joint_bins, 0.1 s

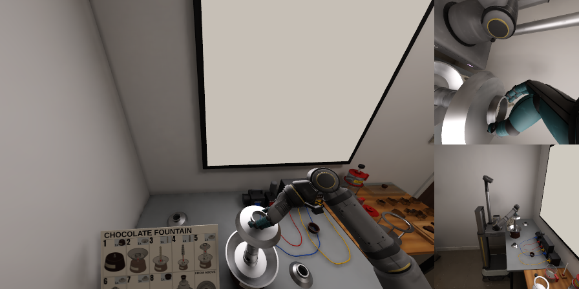R joints 91 88 128 116 -25 91 -100, 320 1 358, 45 43 -78, -68 73 1, 53, tips 15 7 105, 18 67 106, 4 78 105. Torso joints 584. Base. Camera 30 153 784, 88 -5 -47, -6 -100 0

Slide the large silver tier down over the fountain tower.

129 129 127 130 126 127 127 120 128 128 128 128 128 128 128 128 128 128 128 128 128
